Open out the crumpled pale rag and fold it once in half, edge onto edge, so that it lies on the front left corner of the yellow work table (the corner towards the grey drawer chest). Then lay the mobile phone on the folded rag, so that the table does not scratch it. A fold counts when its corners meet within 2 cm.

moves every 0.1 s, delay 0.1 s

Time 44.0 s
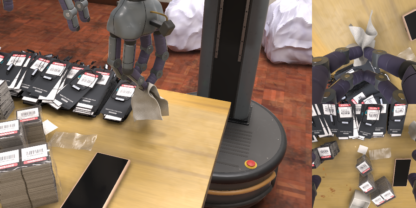C536 R445575427500600500595500468151t522413676i522587676m478587676r478413676e432525533 L493608419500600499434500425000t521506676i522490676m478495676r478507675e594539448

L497505491500475500500
L501509492500479500500
L510517493499486501500
L518525494499493501500
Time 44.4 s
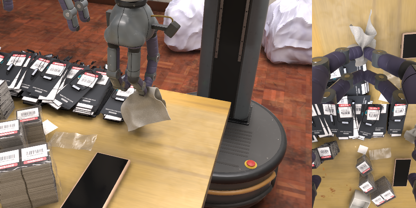C536 R445575427500600500595500468151t522413676i522587676m478587676r478413676e432525533 L492611415501600500464500407000t521506676i522489676m478495676r478507675e593541448

L524526495500498500500
L525522495
L525517495
L525514495
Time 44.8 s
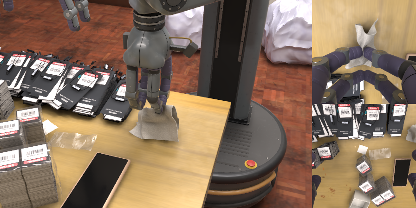C536 R445575426500600500595500468151t522413676i522587676m478587676r478413676e432525533 L502622412500600499467499405000t521506676i522489676m478495676r478507675e603544445

L526513495
L527514495e523501497
L526514495
L524512496
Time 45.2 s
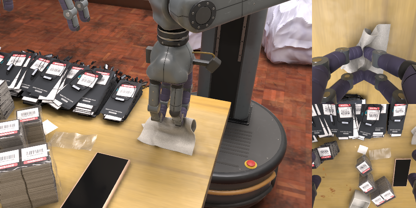C536 R445574426500600500595500468151t522413676i522587676m478587676r478413676e432525533 L513628410500600499467499406000t521506676i522489676m478495676r478507675e614545444

L519510497
L513506497
L506503499
hold
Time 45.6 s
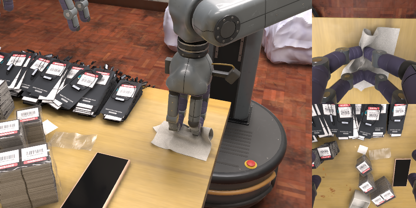C536 R445575426500600500595500468151t522413676i522587676m478587676r478413676e432525533 L520632408500600499467499406000t521506676i522489676m478495676r478507675e619546444

hold
hold
hold
L502500503496500504500
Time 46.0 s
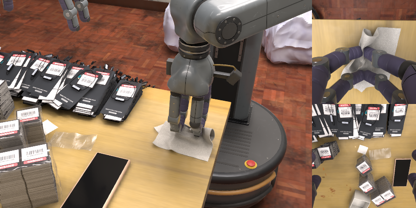C536 R445575427500600500595500468151t522413676i522587676m478587676r478413676e432525533 L520632408500600499467499406000t521506676i522489676m478495676r478507675e619546444

L503500507491501508500
L505500512486501513500
L505500516483501516500
L504501515485502515500
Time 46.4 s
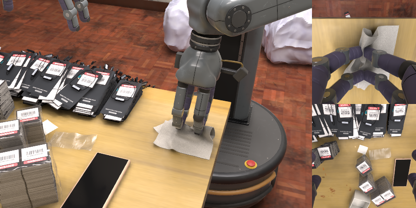C536 R445575426500600500595500468151t522413676i522587676m478587676r478413676e432525533 L522632412482596480468476408000t521506676i522489676m478495676r478507675e635544445

L502500511489502511500
L501501506494501506500
hold
L500500500
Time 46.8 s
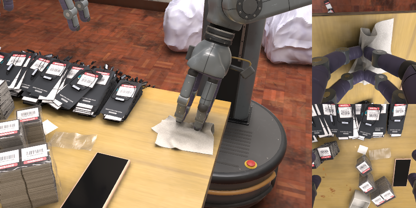C536 R445575427500600500595500468151t522413676i522587676m478587676r478413676e432525533 L522632415472591471470462412000t521506676i522489676m478495676r478507675e642544446

hold
Lt501469480i500545469m500542469r500457470
Lt501480487i500533480m500529481r500471481
Lt501504496i500505494m500500495r500499495
L500499500t501521500i500483499m500479500r500520500
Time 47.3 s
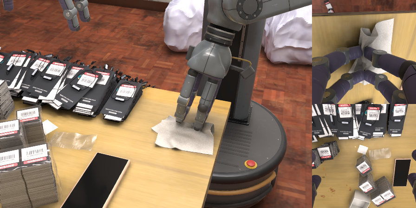C536 R445575427500600500595500468151t522413676i522587676m478587676r478413676e432525533 L522632415472591471470463412000t521509675i522491675m478494675r478507674e642544446

Lt501523501i500478501m500477502r500522502
Lt500519502i500478503m500480503r500519503
Lt500506500i500491501r500509501
hold
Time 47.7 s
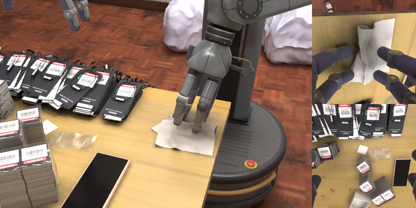C536 R445575427500600500595500468151t522413676i522587676m478587676r478413676e432525533 L522632415472591471470463412042t522531676i522470676m478472676r478528676e642544446

Lt500499500
L500499501
L500498502
L502493506
L503488509502500498500
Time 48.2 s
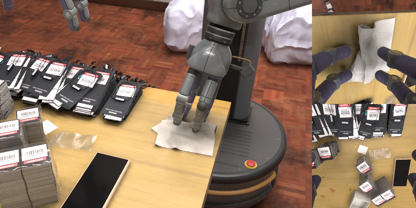C536 R445575426500600500595500468151t522413676i522587676m478587676r478413676e432525533 L522631416472591471470463412041t522530676i522470676m478471676r478529676e643544446

L502483504507499494500
L499481497512498489500
L497483489515498487500
L495488484515499487500
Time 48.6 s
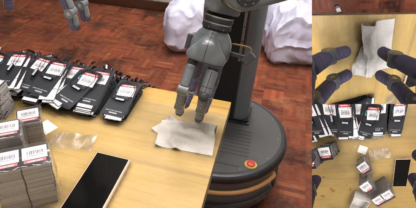C536 R445574427500600500595500468151t522413676i522587676m478587676r478413676e432525533 L523624417483597482468477408041t522530676i522470676m478471676r478529676e635541445

L495495482512499490500
L496500482508499492500
L497502485505500494500
L497502489503500496500
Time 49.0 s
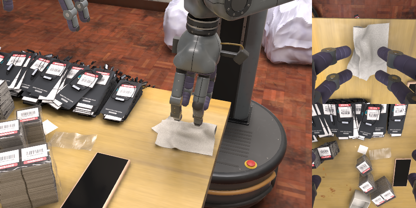C536 R445575426500600500595500468151t522413676i522587676m478587676r478413676e432525533 L521622410498600498467498405041t522530676i522470676m478471676r478529676e621542444

L499501494
hold
hold
L501499500500500500500
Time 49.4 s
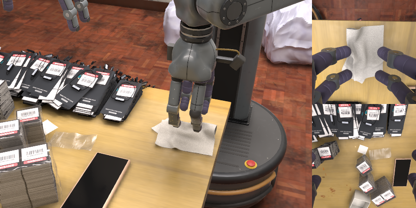C536 R445575427500600500595500468151t522413676i522587676m478587676r478413676e432525533 L521623407500600500467500405041t522530676i522470676m478471676r478529676e619543444

L500500500
hold
hold
hold
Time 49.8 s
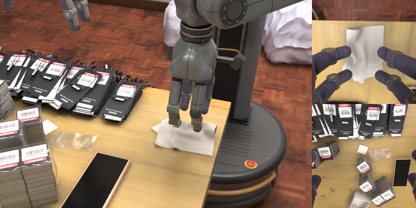C536 R445575427500600500595500468151t522413676i522587676m478587676r478413676e432525533 L521623407500600500467500405041t522530676i522470676m478471676r478529676e619543444

L503504498500498500500
L506509495500497500500
L509515493500496500500
L509519493499496501500
L506520496
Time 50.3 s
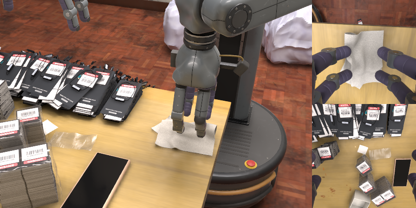C536 R445575426500600500595500468151t522413676i522587676m478587676r478413676e432525533 L523627405500600500472500404041t522530676i522470676m478471676r478529676e621545444

L502519499500499500500e498504500
L500515500
L499510500
L500506500
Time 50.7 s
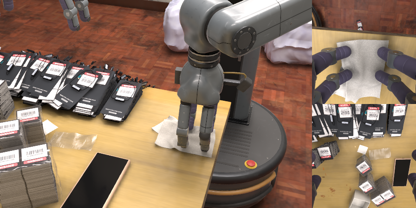C536 R445575427500600500595500468151t522413676i522587676m478587676r478413676e432525533 L524635404500600500474500404041t522530676i522470676m478471676r478529676e620547444

hold
Li500501500
Lm500499501
Lt500497501i500504501m500503501r500496500
Lt500496500i500504500r500495500
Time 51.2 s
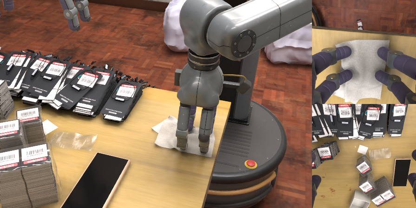C536 R445574427500600500595500468151t522413676i522587676m478587676r478413676e432525533 L524635405500600500474500404040t522530676i522470676m478471675r478529676e620547444

L501504499t500495500i500505500m500504500r500495500
L501505499t500495500i500505500m500505500r500495500
Lt500495500i500505500r500495500
Lt500495500i500505500r500495500
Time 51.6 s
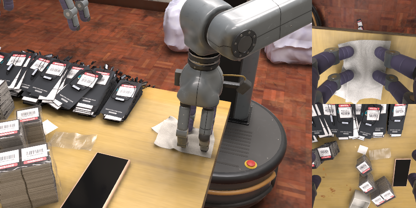C536 R445574427500600500595500468151t522413676i522587676m478587676r478413676e432525533 L524635405499600501474500404029t522524676i522476676m478475675r478523676e620547444

L501505499t500495500i500505500m500503501r500495500
Lt500495500i500504500m500503501r500495500
Lt500495500i500504500m500503501r500495500
L501506499t500495500i500504500m500503501r500495500
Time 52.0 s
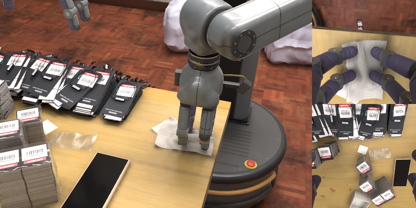C536 R445574427500600500595500468151t522413676i522587676m478587676r478413676e432525533 L524635405499600501474500404018t522517676i522481676m478478675r478517676e620547444

Lt500495500i500504500m500503501r500495500
Lt500495500i500504500m500503501r500495500
L501505499t500495500i500504501m500503501r500495500
Lt500495500i500504501m500503501r500495500
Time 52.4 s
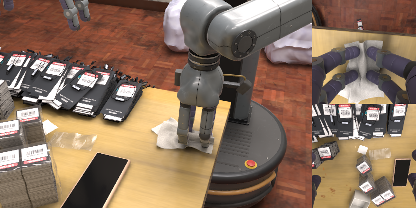C536 R445574427500600500595500468151t522413676i522587676m478587676r478413676e432525533 L524635405499600501474500404007t522511676i522485675m478482675r478512676e620547444

L501506499t500495500i500504500m500503501r500494500
Lt500495500i500505500m500504501r500494500
L501506499t500495500i500505500m500504501r500494500
L501506499t500498499i500502499m500501500r500497499
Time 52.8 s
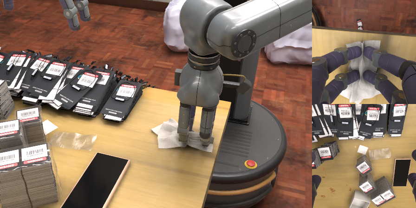C536 R445574427500600500595500468151t522413676i522587676m478587676r478413676e432525533 L524635405499600500474500404001t522507677i522487677m478485676r478507677e620547444

L501506499t500485493i500520491m500518492r500480490
Lt500473485i500537479m500535481r500464477
L501505499t500466478i500548468m500545471r500454466
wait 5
L501505500
hold
hold
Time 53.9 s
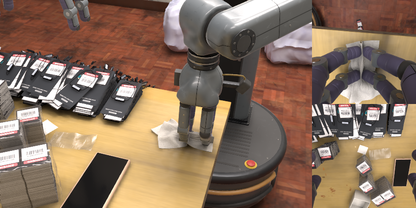C536 R445574427500600500595500468151t522413676i522587676m478587676r478413676e432525533 L524635405500600500474500404000t522506676i522487676m478486675r478505676e620547444

L500495499
L501488500
L501475502500501500500
L501463505
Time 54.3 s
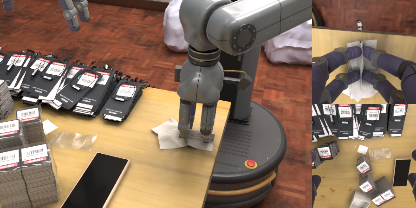C536 R445575426500600500595500468151t522413676i522587676m478587676r478413676e432525533 L524630405500600500473500404000t522506676i522487676m478486675r478505676e621545444

L500457512500501500500
L500458519500501500500
L500459525500502500500
L501460527500502499500
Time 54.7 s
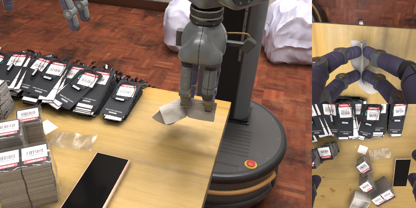C536 R445575426500600500595500468151t522413676i522587676m478587676r478413676e432525533 L525611412499600499471499404000t522506676i522487676m478486675r478505676e626537444

L501464530
L500469533501502500500
L500479537501502500500
L501488538501502499500
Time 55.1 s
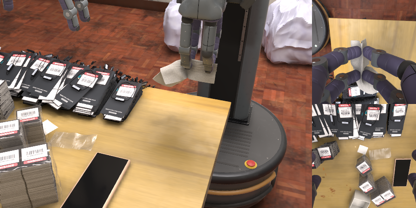C536 R445574427500600500595500468151t522413676i522587676m478587676r478413676e432525533 L525598427500600499469499405000t522506676i522487676m478486675r478505676e630531445

L501494530e504492502
L500497520e502495501
L500499510e501499500
hold
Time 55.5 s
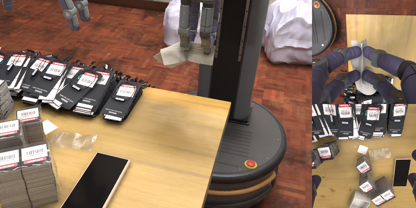C536 R445574427500600500595500468151t522413676i522587676m478587676r478413676e432525533 L525596436500600499468499405000t522506676i522487676m478486675r478505676e631529445

L500501500
hold
hold
hold
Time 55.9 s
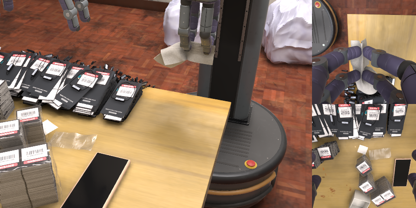C536 R445575427500600500595500468151t522413676i522587676m478587676r478413676e432525533 L525596436501600500468500405000t522506676i522487676m478486675r478505676e631529445

hold
hold
Lt500491493i500512495m500500499r500496496
Lm500493501r500508500
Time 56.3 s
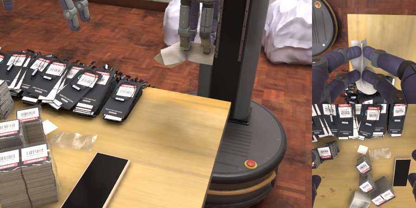C536 R445575427500600500595500468151t522413676i522587676m478587676r478413676e432525533 L525597436500600500468500405000t522506676i522487676m478486675r478505676e631529445

Li500512494
Li500512494m500494501r500508501
Li500513494
Li500514493
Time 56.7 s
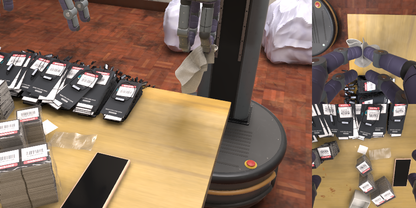C536 R445575427500600500595500468151t522413676i522587676m478587676r478413676e432525533 L525597436500600500468500405000t522507675i522488675m478479676r478513676e631529445

hold
hold
hold
hold
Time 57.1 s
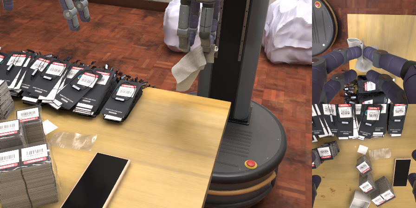C536 R445575427500600500595500468151t522413676i522587676m478587676r478413676e432525533 L525597436500600500468500405000t522507674i522488675m478479676r478514676e631529445

hold
Lt500503502i500497502m500505500r500494500
hold
Lt500503501i500498501m500505500r500494500
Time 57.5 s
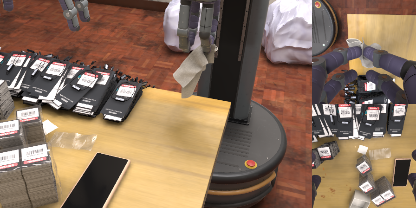C536 R445575427500600500595500468151t522413676i522587676m478587676r478413676e432525533 L525597436500600500468500405003t522509676i522486676m478482676r478510676e631529445

Lm500505500r500494500
Lm500505500r500494500
Lm500505500r500495500
Lm500506500r500500499
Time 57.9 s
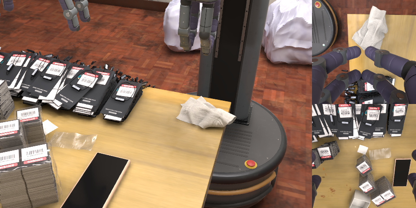C536 R445575427500600500595500468151t522413676i522587676m478587676r478413676e432525533 L525597436500600500468500405005t522510676i522486676m478487676r478504677e631529445

Lm500506499
Lt500504500m500498499r500510499
L499503500500501500500t500512500i500492500m500488499r500516499
L497507499t500517500i500487500m500483500r500520500
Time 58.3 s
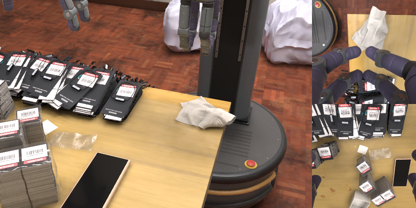C536 R445575427500600500595500468151t522413676i522587676m478587676r478413676e432525533 L525597436500600500467500406011t522515676i522484676m478486676r478513676e631529445

L495512498500502500500
L494516497500503500500
L493519496500503500500
L492520496500503501500
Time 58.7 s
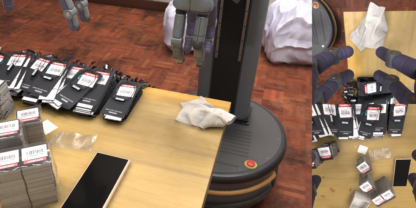C536 R445575427500600500595500468151t522413676i522587676m478587676r478413676e432525533 L523603435501600500464500407036t522528676i522473676m478473676r478527676e628532445

L492520497
L492520496499502500500
L491520496499503500500
L491520497500503501500
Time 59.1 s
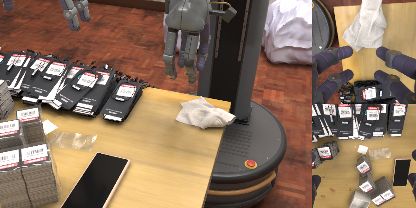C536 R445575427500600500595500468151t522413676i522587676m478587676r478413676e432525533 L519612433500600500460500408036t522528676i522473676m478473676r478528676e624536444

L492520497500503501500
L493520497500503500500
L493518496500503500500
L492518497500503500500
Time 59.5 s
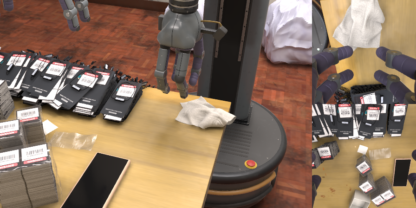C536 R445575427500600500595500468151t522413676i522587676m478587676r478413676e432525533 L515621432500600500456501410036t522528676i522473676m478473676r478528676e620540444

L494513497
L497508498499501501500
L499504500
hold
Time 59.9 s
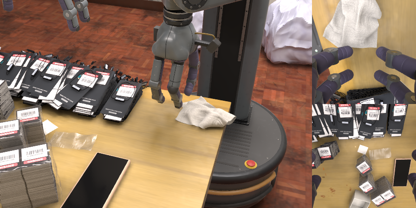C536 R445575426500600500595500468151t522413676i522587676m478587676r478413676e432525533 L514625431500600500454500411036t522528676i522473676m478473676r478528676e618542444

L500500500500500500500
hold
L500500500500499500500
L500505500500496500500
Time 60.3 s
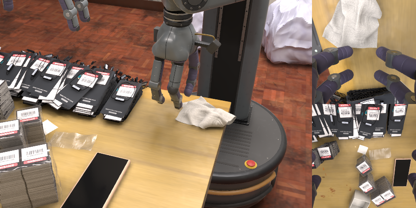C536 R445575426500600500595500468151t522413676i522587676m478587676r478413676e432525533 L513626431500600500455500411036t522528676i522473676m478473676r478528676e618542444

L499511499500492500500
L499518498500490500500
L499521498500491500500
L500518499
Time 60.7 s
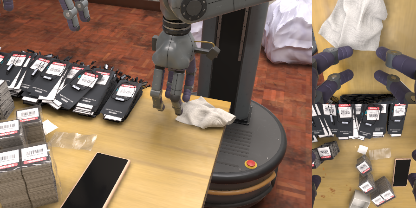C536 R445575426500600500595500468151t522413676i522587676m478587676r478413676e432525533 L513633430500600500466500406036t522528676i522473676m478473676r478528676e616546444

L500511500
L500505500500500500500
hold
hold
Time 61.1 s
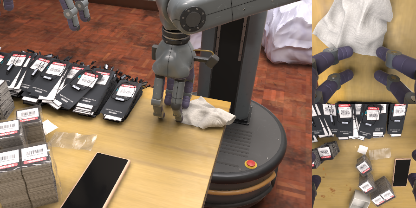C536 R445574427500600500595500468151t522413676i522587676m478587676r478413676e432525533 L513635430500600500467500405035t522528676i522473675m478473676r478528676e615547444

Li500499501
Lt500496500i500503501m500505500r500495500
Lt500495500i500504501m500506500
L500503500t500495500r500494500
Lt500495500i500505500m500506500r500494500
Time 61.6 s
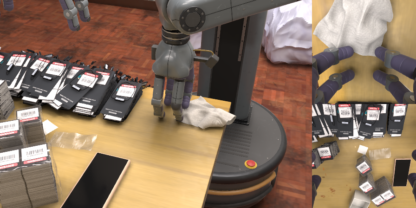C536 R445574427500600500595500468151t522413676i522587676m478587676r478413676e432525533 L513635430501600500467501405029t522524676i522475676m478477676r478524676e615547444

L501504500t500495500i500505500m500506500r500494500
Lt500495500m500506500r500494500
Lt500495500i500504501m500506500r500494500
Lt500495500i500503501m500506500r500494500
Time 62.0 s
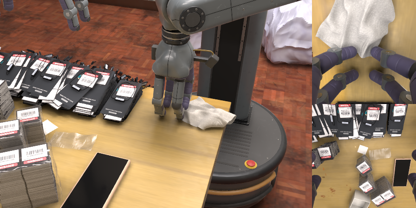C536 R445574427500600500595500468151t522413676i522587676m478587676r478413676e432525533 L513635431500600500467500405019t522518676i522480675m478483676r478517676e616547444

Lt500495500i500504501m500506500r500494500
L500504499t500495500i500504501m500506500r500494500
Lt500495500i500504501m500506500r500494500
Lt500495500i500504501m500506500r500494500
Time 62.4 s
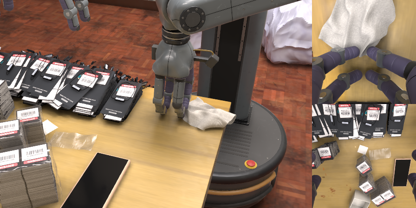C536 R445574427500600500595500468151t522413676i522587676m478587676r478413676e432525533 L513635431500600500467501405007t522511676i522485675m478490676r478510676e615547444

Lt500495500i500504500m500506499r500494499
Lt500495500i500504500m500507499r500493499
Lt500495500i500505500
Lt500498499i500501499m500504498r500496498
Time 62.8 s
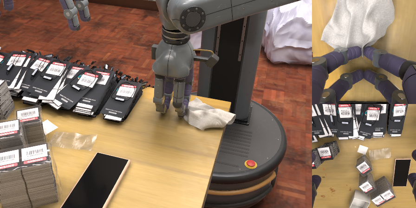C536 R445574427500600500595500468151t522413676i522587676m478587676r478413676e432525533 L513635431500600500467500405001t522507677i522487676m478492678r478508677e616547444

Lt500486493i500519491m500522489r500479489
Lt500474485i500535480m500538477r500463477
Lt500467479i500546470m500548466r500453466
hold
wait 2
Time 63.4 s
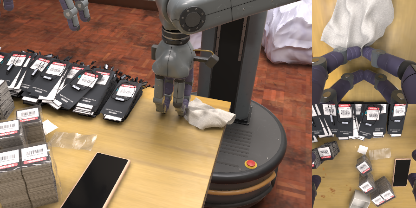C536 R445574427500600500595500468151t522413676i522587676m478587676r478413676e432525533 L513635431500600500467500405000t522505676i522487675m478494676r478506676e615547444

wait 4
L500493499
L500483499
L501466498500500501500
L503453499
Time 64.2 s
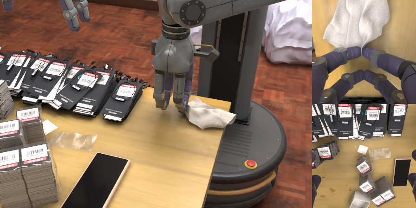C536 R445575426500600500595500468151t522413676i522587676m478587676r478413676e432525533 L513628430500600500467500405000t522505676i522487675m478494676r478506676e617544444

L506446500
L508445502500500500500
L510446501
L511446502
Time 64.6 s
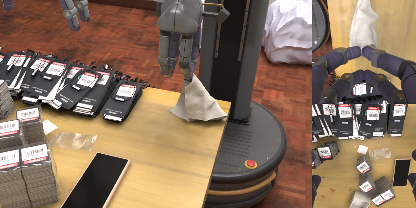C536 R445575427500600500595500468151t522413676i522587676m478587676r478413676e432525533 L516604430499600500467499405000t522505676i522487675m478494676r478506676e622534444

L512447503
L511450504
L509461504
L506474503
